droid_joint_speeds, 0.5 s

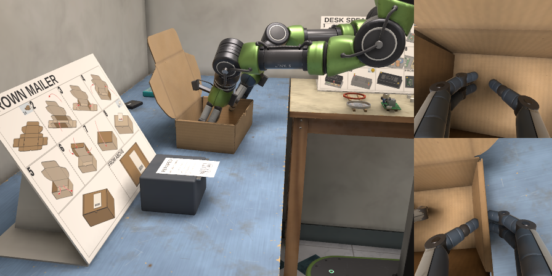R joints -12 -11 100 35 -54 90, 499 -99 855, 47 -7 -88, -17 -98 -2, 11, tips 0 -14 140, 12 14 145, -12 15 145. L joints -15 9 78 33 -69 79, 566 54 823, 36 6 -93, -18 -97 -14, 19, tips 0 19 145, 12 -17 147, -12 -18 147. Torso joints 722. Base. Camera 431 1221 1252, 10 -93 -35, -99 -11 -1

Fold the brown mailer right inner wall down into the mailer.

[0.00, 0.00, 0.04, -0.02, -0.03, 0.03, 0.89, 0.000, -0.035, 0.015, 0.000, 0.036, 0.015, 0.000, 0.036, 0.016, 0.00, 0.00, 0.00, 0.00, 0.00, 0.00, 0.69, 0.000, -0.003, 0.000, 0.000, 0.000, 0.000, 0.000, 0.000, 0.000, 0.000, 0.000, 0.000, 0.000]
